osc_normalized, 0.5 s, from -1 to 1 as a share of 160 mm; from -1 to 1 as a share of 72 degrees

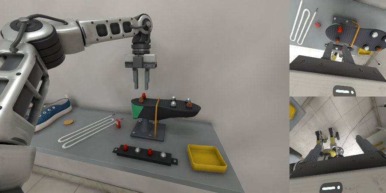R 302 -268 343, 0 0 -100, 0 -100 0, 110. L 482 340 220, 0 0 -100, 36 -93 0, 30. Base. Head 36 21. Camera 115 55 354, 75 55 -36, 59 -81 0

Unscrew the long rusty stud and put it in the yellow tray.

[0.000, 0.000, 0.000, 0.000, 0.000, 0.000, -1.00, -0.021, -0.007, -0.276, 0.001, 0.000, 0.028, 0.45, 0.000, 0.000, 0.000, 0.000, 0.000]
